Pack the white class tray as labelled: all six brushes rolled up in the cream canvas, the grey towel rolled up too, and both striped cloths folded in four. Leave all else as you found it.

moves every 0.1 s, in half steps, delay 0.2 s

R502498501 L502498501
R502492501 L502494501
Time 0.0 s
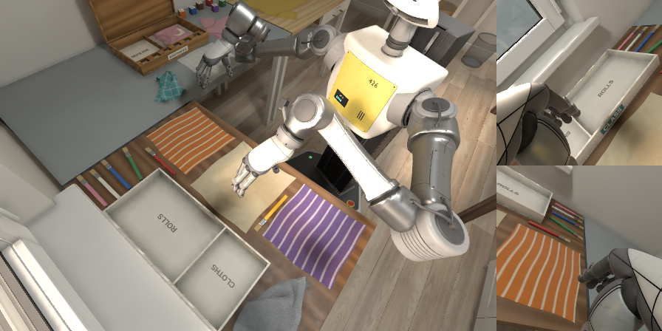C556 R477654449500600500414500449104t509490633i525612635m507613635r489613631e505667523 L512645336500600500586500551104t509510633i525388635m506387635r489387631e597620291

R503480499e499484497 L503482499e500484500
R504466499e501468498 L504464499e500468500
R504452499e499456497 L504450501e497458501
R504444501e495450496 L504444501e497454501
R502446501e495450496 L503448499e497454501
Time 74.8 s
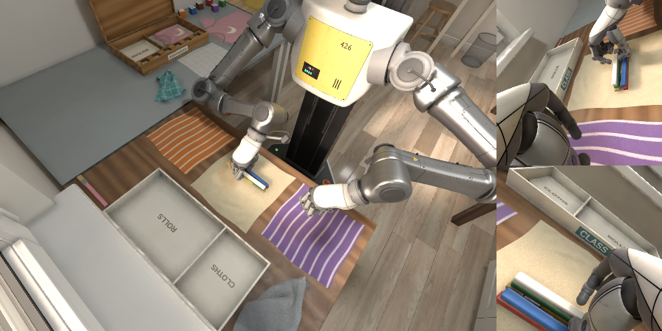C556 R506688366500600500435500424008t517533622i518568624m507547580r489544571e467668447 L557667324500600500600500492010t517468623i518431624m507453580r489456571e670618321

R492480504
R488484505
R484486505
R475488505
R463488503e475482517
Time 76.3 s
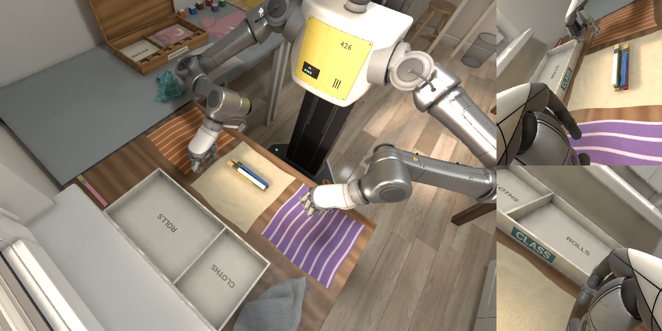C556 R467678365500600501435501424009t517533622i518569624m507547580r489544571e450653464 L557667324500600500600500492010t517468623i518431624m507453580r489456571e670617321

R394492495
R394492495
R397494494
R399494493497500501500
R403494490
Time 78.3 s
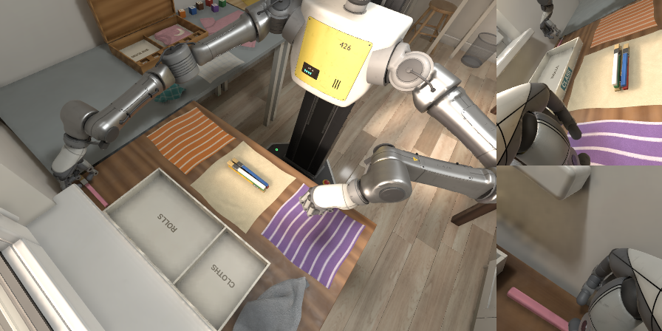C556 R376684348501600500436501424009t517533622i518569624m507547580r489544571e450629433 L557667324500600500600500492010t517468623i518431624m507453580r489456571e670617321

R503526503
R506524502
R505518504
hold
R505500504
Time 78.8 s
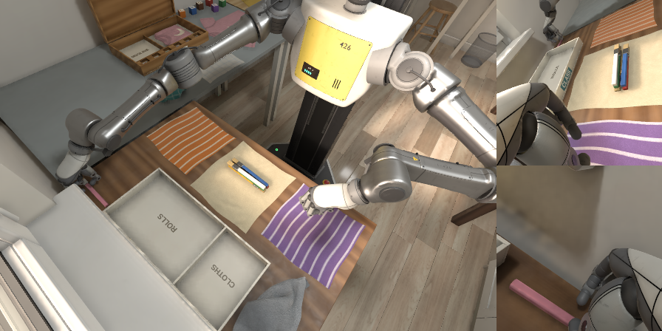C556 R376691348500600500436501424009t517533622i518569624m507547580r489544571e452631431 L557667324500600500600500492010t517468623i518431624m507453580r489456571e670617321

R505498504
hold
R503498503
R505504504
R505506504
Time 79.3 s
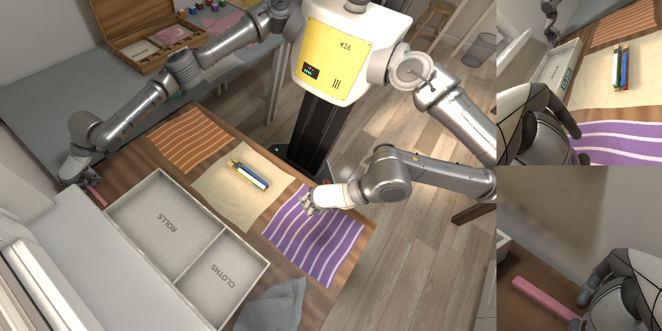C556 R376692348500600500436500424009t517533622i518569624m507547580r489544571e453631430 L557667324500600500600500492010t517468623i518431624m507453580r489456571e670617321

R504508506
R504508506
R506508506
R504504506
hold
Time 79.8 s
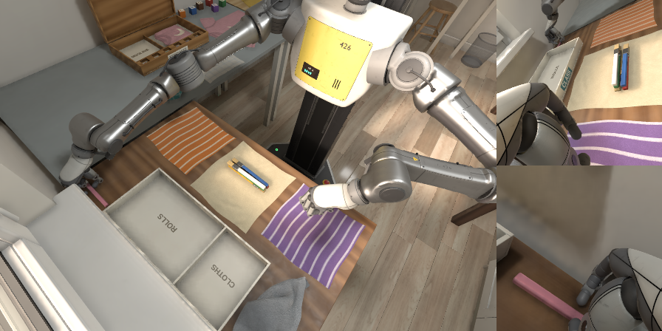C556 R376695348500600500436500423009t517533622i518569624m507547580r489544571e454632429 L557667324500600500600500492010t517468623i518431624m507453580r489456571e670617321

Ri499501500
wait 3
Rt500502500i500499500
Rt501505500i501496500
hold
Rt501505500i500496500
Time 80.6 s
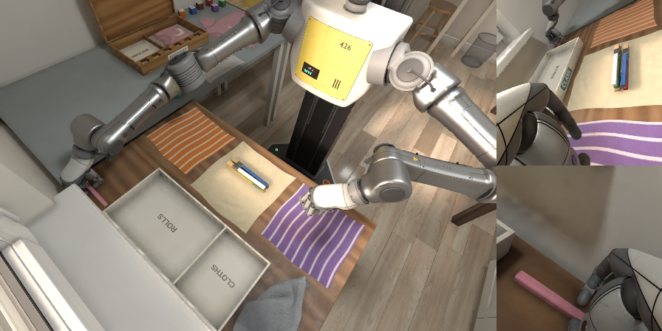C556 R376695348500600500436500424008t517533622i518568623m507547580r489544571e454632429 L557667324500600500600500492010t517468623i518431624m507453580r489456571e670617321

Rt501505500i500496500
Rt500501500i499500500
Rt500503499i500497499m500500499r500500499
Rt500504498i501496498m500500496r500500497
Rt500504498
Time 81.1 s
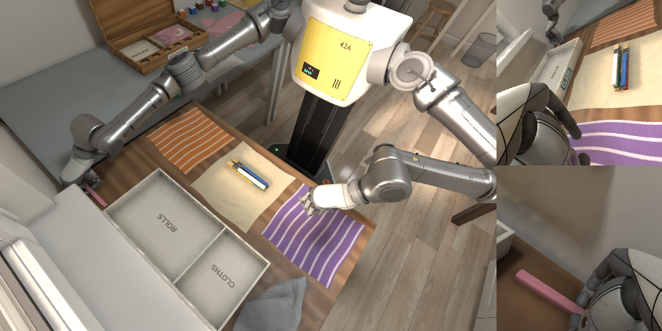C556 R376695348500600500436500424001t518538623i518565624m507547580r489544571e454632429 L557667324500600500600500492010t517468623i518431624m507453580r489456571e670617321

Rt500505498i501495498m500500497r500500497
Rt500505499m500500497r500500497
Rt500504499m500500497r500500497
Rt500504499m500500497r500500497
Rt500504499m500500497r500501497
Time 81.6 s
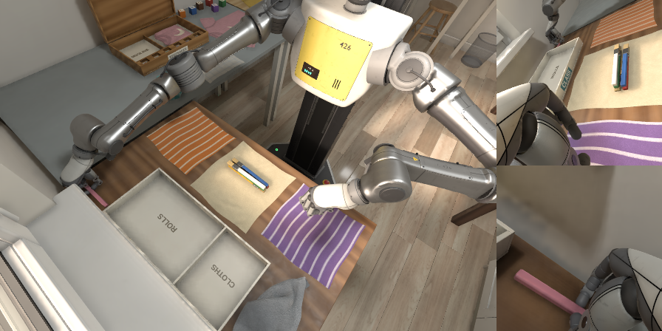C556 R376695348500600500436500424000t518539622i519564623m507547574r489544566e454632429 L557667324500600500600500492010t517468623i518431624m507453580r489456571e670617321

hold
R504494506t500505499m500501498r500501498
R504490506
R504484506
R505478504
